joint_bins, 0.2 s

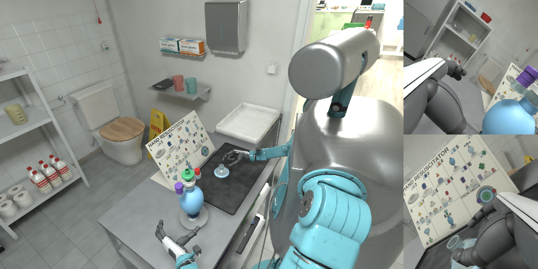R joints 4 22 12 41 -41 57 130, 421 -368 66, 53 83 -17, 84 -54 1, 28, tips 15 17 124, 15 76 125, 6 43 74. L joints 20 46 -57 85 28 21 98, 458 144 178, 18 -97 -18, -98 -18 0, 96, tips 15 25 115, 21 -118 116, 4 -120 117. Torso joints 422. Base. Camera 147 556 936, 34 -75 -57, -93 -37 -7

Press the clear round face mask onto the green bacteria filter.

128 128 128 128 128 128 128 76 128 128 128 128 128 128 128 128 128 128 128 128 128 128 128 128 255 128 128 128 128 128 128 128 128 128 128 128 128 128
